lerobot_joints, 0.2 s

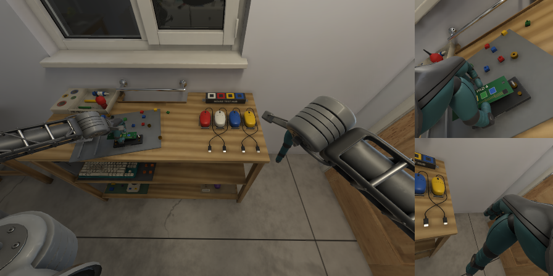R joints 96 16 -84 91 -119 87 -106, 578 39 236, 0 0 -100, 100 0 0, 96, tips 15 -12 123, 21 106 124, 4 106 125, -13 107 122. L joints 77 122 -100 121 47 -51 72, 301 643 45, 0 0 -100, -61 -79 0, 21, tips 16 -22 107, 17 -70 108, 6 -45 65, -10 -42 58. Torso joints 390. Camera 216 49 627, 46 40 -80, 66 -76 0
{"right_j1.pos": 96.4, "right_j2.pos": 15.5, "right_j3.pos": -84.2, "right_j4.pos": 90.6, "right_j5.pos": -119.4, "right_j6.pos": 87.5, "right_j7.pos": -105.8, "right_grip.pos": 100, "right_thumb_x.pos": 14.9, "right_thumb_y.pos": -12.0, "right_thumb_z.pos": 123.1, "right_index_x.pos": 21.1, "right_index_y.pos": 105.6, "right_index_z.pos": 124.2, "right_middle_x.pos": 3.9, "right_middle_y.pos": 106.3, "right_middle_z.pos": 125.3, "right_ring_x.pos": -12.5, "right_ring_y.pos": 106.7, "right_ring_z.pos": 121.6, "left_j1.pos": 77.4, "left_j2.pos": 121.5, "left_j3.pos": -100.0, "left_j4.pos": 121.3, "left_j5.pos": 47.0, "left_j6.pos": -50.9, "left_j7.pos": 72.0, "left_grip.pos": 22, "left_thumb_x.pos": 16.3, "left_thumb_y.pos": -21.8, "left_thumb_z.pos": 106.8, "left_index_x.pos": 17.1, "left_index_y.pos": -70.4, "left_index_z.pos": 108.2, "left_middle_x.pos": 6.3, "left_middle_y.pos": -44.6, "left_middle_z.pos": 64.6, "left_ring_x.pos": -9.9, "left_ring_y.pos": -42.1, "left_ring_z.pos": 57.7, "t1.pos": 390.1}

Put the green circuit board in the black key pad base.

{"right_j1.pos": 96.4, "right_j2.pos": 15.5, "right_j3.pos": -84.2, "right_j4.pos": 90.6, "right_j5.pos": -119.4, "right_j6.pos": 87.4, "right_j7.pos": -105.8, "right_grip.pos": 100, "right_thumb_x.pos": 14.9, "right_thumb_y.pos": -12.0, "right_thumb_z.pos": 123.1, "right_index_x.pos": 21.1, "right_index_y.pos": 105.6, "right_index_z.pos": 124.3, "right_middle_x.pos": 3.9, "right_middle_y.pos": 106.3, "right_middle_z.pos": 125.3, "right_ring_x.pos": -12.6, "right_ring_y.pos": 106.7, "right_ring_z.pos": 121.6, "left_j1.pos": 77.4, "left_j2.pos": 121.3, "left_j3.pos": -100.2, "left_j4.pos": 121.2, "left_j5.pos": 46.6, "left_j6.pos": -50.7, "left_j7.pos": 72.4, "left_grip.pos": 6, "left_thumb_x.pos": 16.4, "left_thumb_y.pos": -25.3, "left_thumb_z.pos": 105.5, "left_index_x.pos": 17.8, "left_index_y.pos": -65.5, "left_index_z.pos": 106.7, "left_middle_x.pos": 6.3, "left_middle_y.pos": -44.7, "left_middle_z.pos": 64.7, "left_ring_x.pos": -9.9, "left_ring_y.pos": -41.3, "left_ring_z.pos": 58.4, "t1.pos": 390.2}
